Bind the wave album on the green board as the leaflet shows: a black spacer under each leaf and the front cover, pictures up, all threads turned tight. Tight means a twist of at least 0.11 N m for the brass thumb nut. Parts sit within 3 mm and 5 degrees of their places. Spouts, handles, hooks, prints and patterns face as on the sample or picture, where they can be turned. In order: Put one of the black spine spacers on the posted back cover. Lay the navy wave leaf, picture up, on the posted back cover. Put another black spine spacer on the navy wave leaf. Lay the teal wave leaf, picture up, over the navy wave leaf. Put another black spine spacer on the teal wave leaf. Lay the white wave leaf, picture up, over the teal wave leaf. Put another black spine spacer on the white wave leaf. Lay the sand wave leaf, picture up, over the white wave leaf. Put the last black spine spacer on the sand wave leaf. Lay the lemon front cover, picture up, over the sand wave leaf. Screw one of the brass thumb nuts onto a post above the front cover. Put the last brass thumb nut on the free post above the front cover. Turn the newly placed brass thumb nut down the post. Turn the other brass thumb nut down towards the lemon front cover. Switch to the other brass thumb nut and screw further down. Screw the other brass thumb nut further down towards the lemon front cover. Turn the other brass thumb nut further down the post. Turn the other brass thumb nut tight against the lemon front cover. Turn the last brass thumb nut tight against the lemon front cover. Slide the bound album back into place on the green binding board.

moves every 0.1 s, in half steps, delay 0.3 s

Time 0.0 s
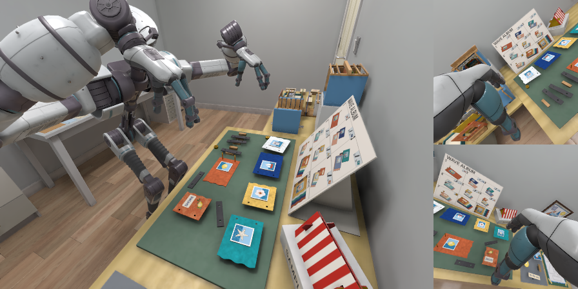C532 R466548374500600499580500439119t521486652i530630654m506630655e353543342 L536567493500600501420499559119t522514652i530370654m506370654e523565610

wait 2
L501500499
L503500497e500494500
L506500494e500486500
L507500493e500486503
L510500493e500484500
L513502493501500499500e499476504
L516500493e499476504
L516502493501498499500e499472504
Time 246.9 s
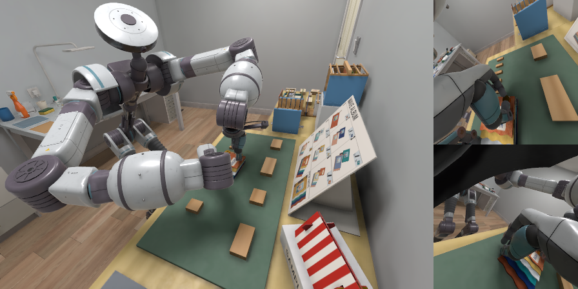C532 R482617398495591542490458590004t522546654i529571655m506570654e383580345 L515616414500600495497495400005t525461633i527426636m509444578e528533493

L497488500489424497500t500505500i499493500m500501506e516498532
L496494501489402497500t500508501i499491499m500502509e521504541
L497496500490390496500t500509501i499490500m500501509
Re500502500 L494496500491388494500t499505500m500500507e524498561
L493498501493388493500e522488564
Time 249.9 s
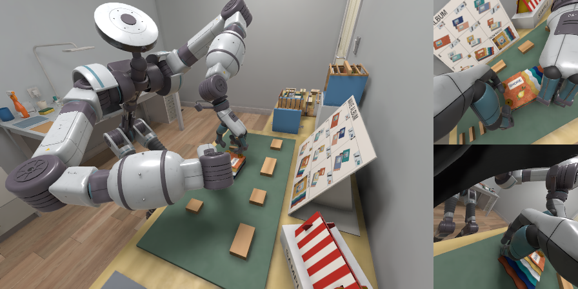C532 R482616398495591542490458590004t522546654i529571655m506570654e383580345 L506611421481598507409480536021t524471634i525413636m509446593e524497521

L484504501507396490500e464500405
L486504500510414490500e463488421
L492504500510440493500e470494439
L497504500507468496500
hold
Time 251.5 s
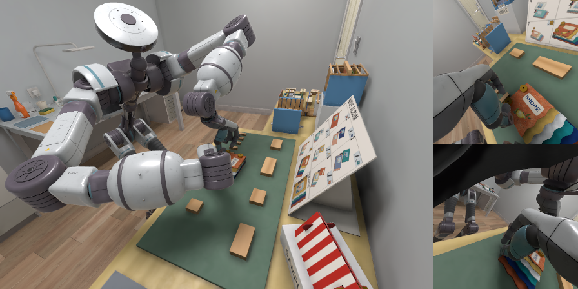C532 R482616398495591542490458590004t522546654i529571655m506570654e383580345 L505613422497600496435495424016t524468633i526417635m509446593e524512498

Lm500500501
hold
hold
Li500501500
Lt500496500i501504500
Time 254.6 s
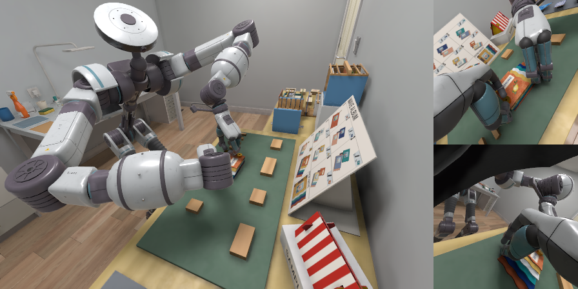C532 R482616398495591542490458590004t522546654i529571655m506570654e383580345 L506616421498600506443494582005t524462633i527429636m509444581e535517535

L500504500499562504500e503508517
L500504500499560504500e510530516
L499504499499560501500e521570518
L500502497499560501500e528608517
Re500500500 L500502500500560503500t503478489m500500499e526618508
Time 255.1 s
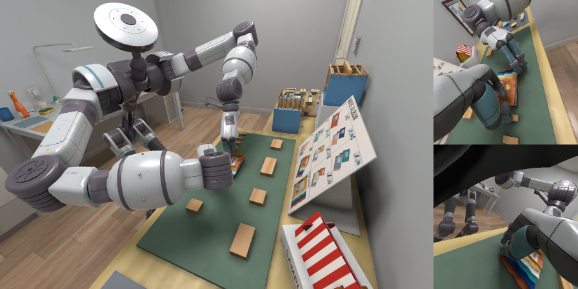C532 R482616398495591542490458590004t522546654i529571655m506570654e383580345 L506615421501600506502494600005t524462633i527429636m509444580e536518544

L500502500500564503500
L499502499501572501500
L497502497501580501500
L496502499501590501500
L496502499501598501500e497542424
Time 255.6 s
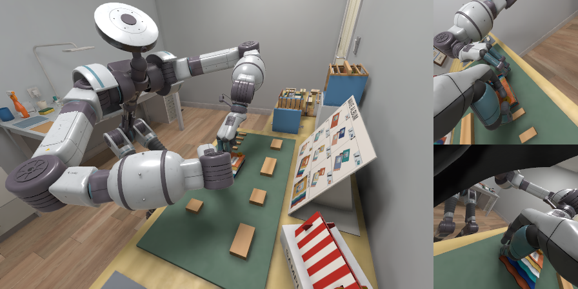C532 R482616398495591542490458590004t522546654i529571655m506570654e383580345 L505616420503600504553495585005t524462633i527429636m509444579e541539546

L496502499500604500500
L496502499500608500500e485518398
L496502501503610500500
L496502501503610500500e475488394
L496504501501610499500e474480407
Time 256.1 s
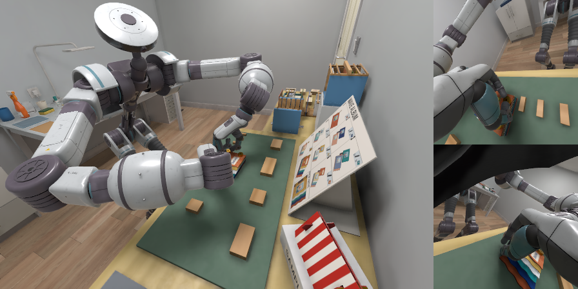C532 R482616398495591542490458590004t522546654i529571655m506570654e383580345 L504616420505600500598495518005t524462633i527429636m509444579e542552531

L496504501501610499500e473476417
L497504500503610497500e468452421
L499504501503610497500e464416428
L499504501501612496500e461398439
L500504503501608496500e469420461
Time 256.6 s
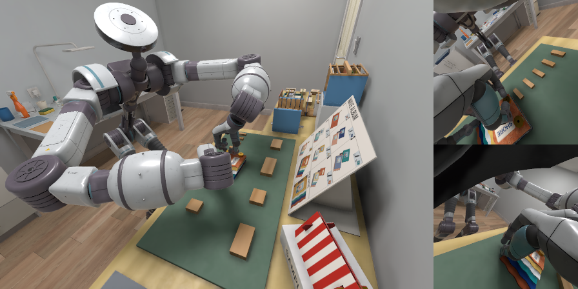C532 R482616398495591542490458590004t522546654i529571655m506570654e383580345 L503616421503600495571495430005t524462633i527429636m509444579e537550509

L501504501503592497500e480452475
L501504501501568499500
L500504500501538499500
L499504499501516499500
hold
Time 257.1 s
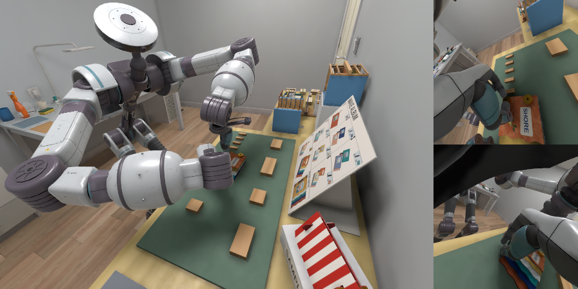C532 R482616398495591542490458590004t522546654i529571655m506570654e383580345 L503616422499600495491495401005t524462633i527429636m509444579e530532497

hold
L499500499t503482492i504517489
L499498499500498500500t501493497i501507496
L501492499500490500500t500501500i500499500
L501486499499478501500
L500484500496464501500t500501500e503492511
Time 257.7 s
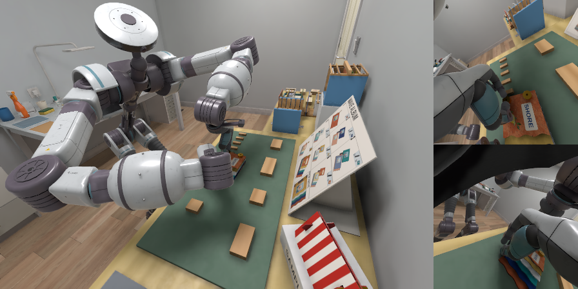C532 R482617398495591542490458590004t522546654i529571655m506570654e383580345 L503615422499600495479495402005t524462633i527429636m509444579e529531496

L500486500492448500500t500502500i499496500m500501503e507494518
L501490499490424499500t500505500i499491499m500501507e511500528
L501494496489404497500t500508501i499489499m500502509e517510537
L504498496490392496500t500509501i499489499m500501509e520510548
L507496493490390496500t500506500m500500506e520500554
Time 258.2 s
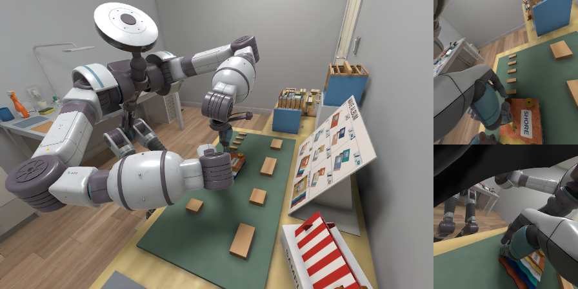C532 R482616398495591542490458590004t522546654i529571655m506570654e383580345 L503612421501600491509491401008t524464633i527426636m509445581e530530498

L507496493491390494500t500502499m500499504e519492558
L507496493493390493500t500499499e516486558
L508498491494388494500t500498500e514482562
L511500491496388496500t500498500m500500501e512480559
L514500491497390497500e507470561
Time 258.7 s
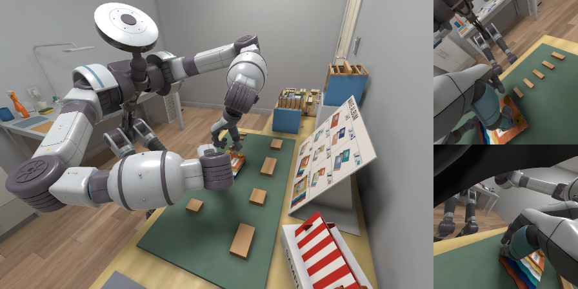C532 R482616398495591542490458590004t522546654i529571655m506570654e383580345 L505611419517598492584481450023t524473633i525414635m509446592e534530509

L514500491499390499500e503466557
L516498490497390500500e497454554
L517500491497390500500e490442547
L517500494497396500500e480428534
L516502496497400500500e469414520
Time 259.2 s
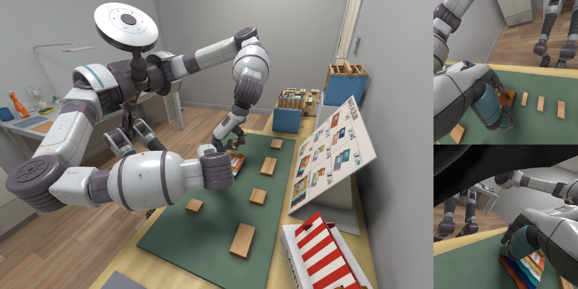C532 R482617398495591542490458590004t522546654i529571655m506570654e383580345 L509611418521597511588476542021t524471633i525413635m509446593e536523523

L514502497499406499500e458404503
L514502497499412499500e443394483
L511502497497416497500
L510502499499424496500
L508500500500432497500e435422458
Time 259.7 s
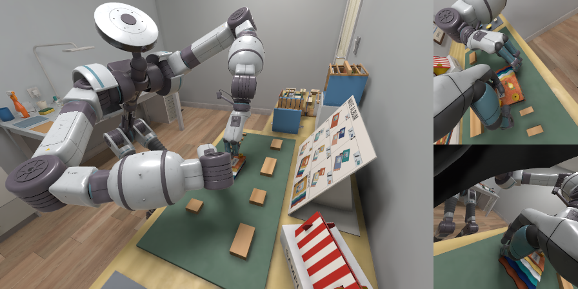C532 R482616398495591542490458590004t522546654i529571655m506570654e383580345 L512611417504597523523477594021t524471633i525413635m509446593e530505528

L511500500500434497500e462458473
L513502501500430497500e483484486
L511500500500426497500e499502490
L508500500500422497500e516522496
L507500499499414496500e533544498
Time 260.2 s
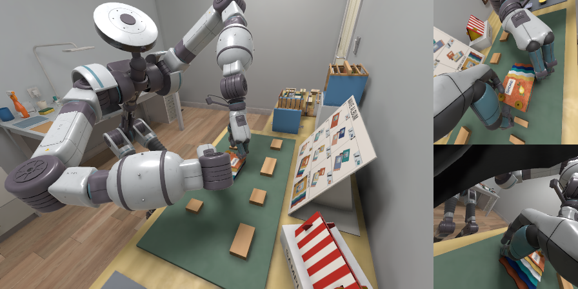C532 R482616398495591542490458590004t522546654i529571655m506570654e383580345 L514611416490597521461477589021t524471633i525413635m509446593e515484520

L507502499497406494500e544564496
L507502499497398492500e549584484
L507502499497394489500e551604469
L504502499500390489500e542610452
L500504500503390489500e514574432
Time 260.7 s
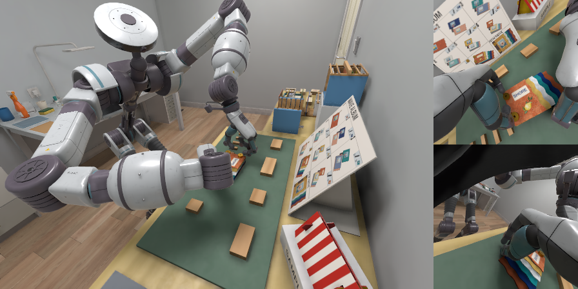C532 R482616398495591542490458590004t522546654i529571655m506570654e383580345 L516611416480598508410479539021t524471633i525413635m509446593e520492519

L496506499506390489500
L494504497508392489500
L494504497510406490500e470516417
L497504497511426491500
L497504497510456496500
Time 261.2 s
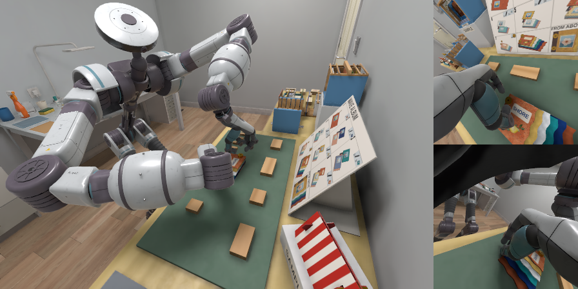C532 R483616398495591542490458590004t522546654i529571655m506570654e383580345 L517612415490599492416487448021t524471633i525413635m509446593e527511507

L497502500506482500500
L499500501503496500500
hold
hold
L501506499t500496500i500504500
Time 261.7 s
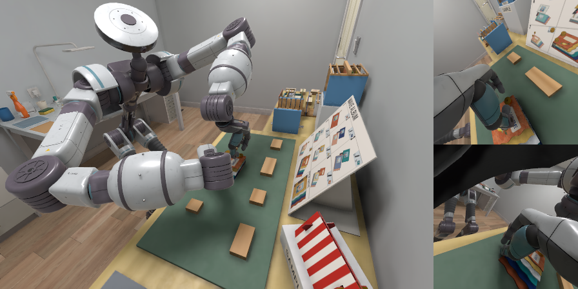C532 R482617398495591542490458590004t522546654i529571655m506570654e383580345 L517613415497600495447495415021t524471633i525413635m509446593e523515494

L501512499t500495500
L501516499i500504500
L500516500i500504500
L500512500t500498500i500504500
Lt500498500i500504500
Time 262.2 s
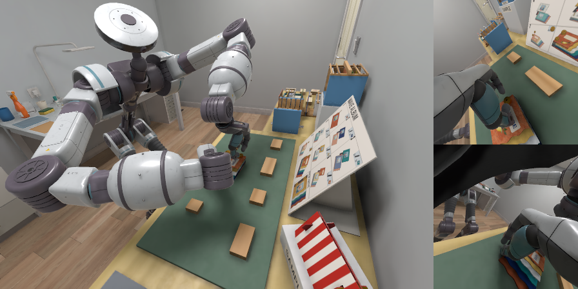C532 R482617398495591542490458590004t522546654i529571655m506570654e383580345 L517614415497600496447495415016t524467633i526417635m509446593e523515493

Lt500497500i500505500
Lt500497500
Lt500497500i501505500
Lt500497500i501505500
L501500501500516500500t500502500i500502500
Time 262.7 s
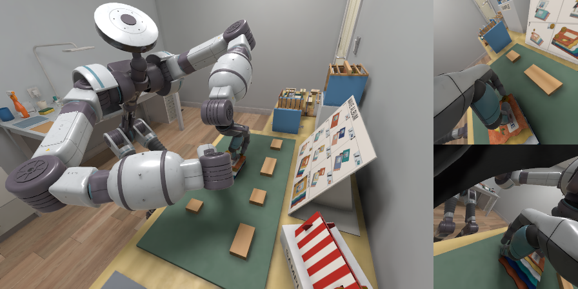C532 R482617398495591542490458590004t522546654i529571655m506570654e383580345 L517616415497600496447495415009t524464633i526423635m509446593e523517493

L503500500500536500500t501495497i501504497m500500499e503488514
L503500500499566501500t502487493i502511493m500500496
L503500500497590500500t503479490i504518490e510470547
L503500500499604499500i503518490m500500496e529494568
L503498500499608499500t502479490i504519489m500500496e540512585
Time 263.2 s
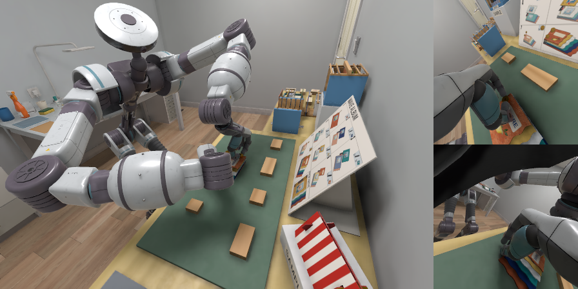C532 R482616398495591542490458590004t522546654i529571655m506570654e383580345 L517616415496600497434495425005t524462633i527427635m509446592e523516494

L504500499499608501500t502478490i503520489m500500496
L506500497499610501500i500520488m500500496e534508599
L503500497499610501500i502521488m500500496
L503502497497610500500e529514605
L503502497497604500500m500500496
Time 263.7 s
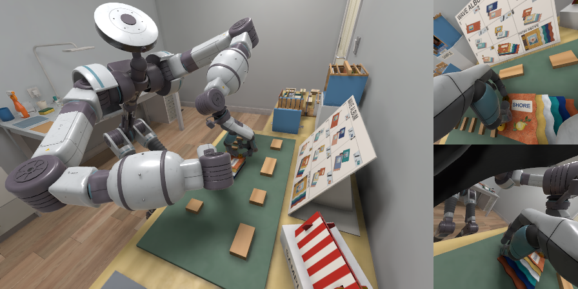C532 R482616398495591542490458590004t522546654i529571655m506570654e383580345 L518616415495600501400495507004t524460633i529427635m509446586e530515511

L501502499499598501500e519518583
L501502499500588503500
L500502497499576504500t503479489i503521487m500499498e509514545
L500502497497568503500
L499502499499566501500e506512523
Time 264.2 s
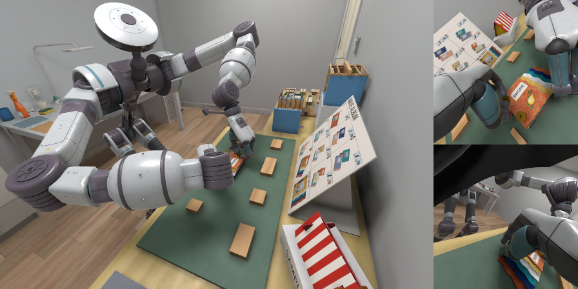C532 R482616398495591542490458590004t522546653i529571655m506570654e383580345 L518616414498600506444494583004t524460633i528427636m509446580e536518533

L499502499500562503500e511534517
Rt499499499 L500502497500560503500e521574518
L500502497500560503500e527606518
Rt499499500 L499500499500564503500e524622510
L499500499501568501500
